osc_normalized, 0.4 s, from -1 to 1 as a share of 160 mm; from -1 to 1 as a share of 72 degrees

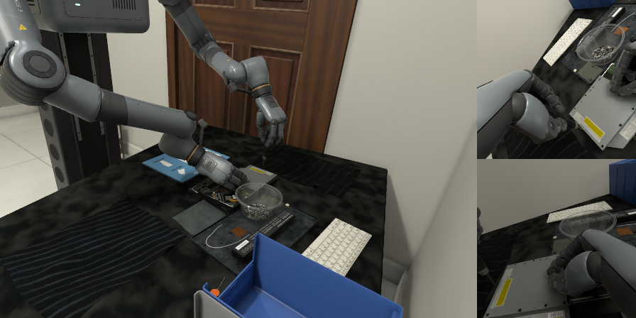R 470 158 533, 25 74 -63, 95 -32 1, 0, tips 17 42 123, 24 53 126, 6 44 71, -13 41 63. L 483 272 624, -4 7 -100, -97 26 5, 8, tips 17 -34 123, 25 -58 124, 6 -59 124, -14 -43 56. Base. Camera 882 -468 960, -50 74 -44, 81 59 7

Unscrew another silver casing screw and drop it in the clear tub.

[0.000, 0.000, 0.000, 0.000, 0.000, 0.000, 1.00, 0.000, 0.000, 0.000, 0.000, 0.000, 0.000, 0.000, 0.000, 0.000, 0.000, 0.000, 0.000, 0.009, -0.020, 0.002, -0.027, 0.004, -0.555, 1.00, 0.000, 0.000, 0.000, 0.000, 0.000, 0.000, 0.000, 0.000, 0.000, 0.000, 0.000, 0.000, 0.000, 0.000, 0.000]
